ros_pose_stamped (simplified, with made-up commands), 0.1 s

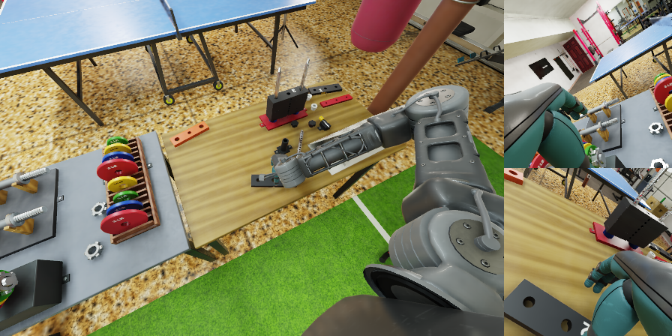R 399 -377 79, 1 0 -100, 70 -71 0, 78, tips 15 0 125, 24 93 125, 7 93 125, -10 40 66. L 499 341 366, 39 -1 -92, -92 0 -39, 96, tips 15 12 123, 21 -106 124, 4 -106 125, -13 -107 122. Base. Head -45 60. Camera 207 -47 760, 35 -35 -87, -71 -71 0
right_pose: {position: {x: 0.3992, y: -0.3770, z: 0.0794}, orientation: {x: -0.925, y: -0.380, z: -0.003, w: 0.000}}
right_gripper: {position: 0.0780}
right_thumb: {thumb_x: 0.0154, thumb_y: 0.0002, thumb_z: 0.1249}
right_index: {index_x: 0.0240, index_y: 0.0931, index_z: 0.1254}
right_middle: {middle_x: 0.0066, middle_y: 0.0933, middle_z: 0.1255}
right_ring: {ring_x: -0.0098, ring_y: 0.0400, ring_z: 0.0662}
left_pose: {position: {x: 0.4986, y: 0.3409, z: 0.3664}, orientation: {x: -0.692, y: 0.694, z: -0.142, w: 0.138}}
left_gripper: {position: 0.0960}
left_thumb: {thumb_x: 0.0151, thumb_y: 0.0120, thumb_z: 0.1231}
left_index: {index_x: 0.0211, index_y: -0.1057, index_z: 0.1242}
left_middle: {middle_x: 0.0040, middle_y: -0.1062, middle_z: 0.1253}
left_ring: {ring_x: -0.0125, ring_y: -0.1069, ring_z: 0.1215}
base: {forward: 0.0000, left: 0.0000, turn_left: 0.000}
head: {pan: -0.787, tilt: 1.048}

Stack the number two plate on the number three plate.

right_pose: {position: {x: 0.3988, y: -0.3768, z: 0.0493}, orientation: {x: -0.926, y: -0.379, z: -0.001, w: -0.001}}
right_gripper: {position: 0.0711}
right_thumb: {thumb_x: 0.0154, thumb_y: 0.0032, thumb_z: 0.1249}
right_index: {index_x: 0.0240, index_y: 0.0896, index_z: 0.1254}
right_middle: {middle_x: 0.0066, middle_y: 0.0898, middle_z: 0.1255}
right_ring: {ring_x: -0.0098, ring_y: 0.0397, ring_z: 0.0663}
left_pose: {position: {x: 0.4990, y: 0.3410, z: 0.3666}, orientation: {x: -0.692, y: 0.694, z: -0.142, w: 0.138}}
base: {forward: 0.0001, left: 0.0000, turn_left: 0.000}
head: {pan: -0.788, tilt: 1.048}
